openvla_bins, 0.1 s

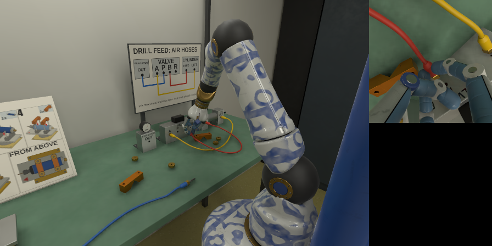R 29 48 921, -28 81 51, -76 -51 40, 17, tips 0 28 101, 6 6 140, -13 -3 141. Base. Camera 1277, -1 -93 -36

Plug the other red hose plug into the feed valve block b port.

127 127 131 128 126 127 29 128 128 128 128 128 128 128 128 128 128 128 128
